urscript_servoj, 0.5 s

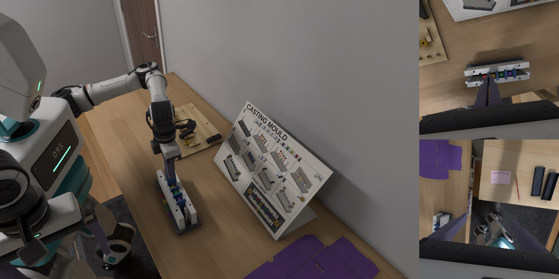R joints 144 62 -101 109 -52 115 -71, 320 -300 314, 0 0 -100, -82 -57 0, 128. L joints 101 28 -86 100 -79 97 -77, 433 87 140, 0 0 -100, 50 -87 0, 5. Torso joints 330. Base. Camera 599 -490 822, -4 74 -67, 100 6 0
servoj([2.5148, 1.0795, -1.7706, 1.9105, -0.9118, 2.0091, -1.2442]) # right
rq_move(0) # right
servoj([1.7630, 0.4827, -1.5082, 1.7433, -1.3736, 1.6860, -1.3391]) # left
rq_move(246) # left
set_torso([0.330])
set_base([0.000, 0.000, 0.0000])

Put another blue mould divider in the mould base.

servoj([1.6909, 0.4952, -1.5513, 1.7785, -1.4493, 1.6209, -1.3294]) # left
rq_move(255) # left
set_base([0.000, 0.000, 0.0001])
